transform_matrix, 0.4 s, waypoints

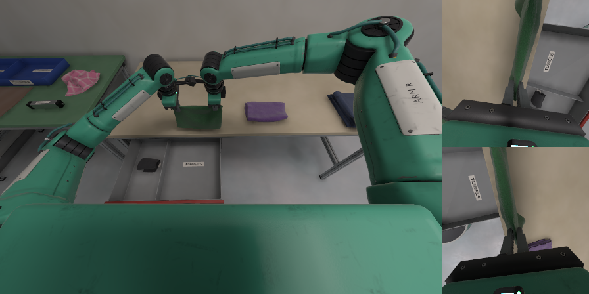R 634 28 968, 24 1 -97, 97 3 25, 8. L 626 193 968, 26 0 -96, -96 -2 -26, 8. Base. Head 0 57. Camera 126 1 1428, 54 0 -84, 0 -100 0
right matrix: -0.030 0.969 0.245 0.634 1.000 0.028 0.011 0.028 0.003 0.245 -0.969 0.968; gripper: 0.008
left matrix: 0.021 -0.964 0.265 0.626 -1.000 -0.021 0.002 0.193 0.004 -0.265 -0.964 0.968; gripper: 0.008
base: 0.000 0.000 0.000
head: 0.001 1.000

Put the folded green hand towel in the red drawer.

right matrix: -0.013 0.973 0.231 0.556 1.000 0.012 0.004 0.094 0.001 0.231 -0.973 0.920; gripper: 0.006
left matrix: 0.004 -0.970 0.245 0.552 -1.000 -0.003 0.002 0.259 -0.001 -0.245 -0.970 0.918; gripper: 0.005
head: 0.003 0.999
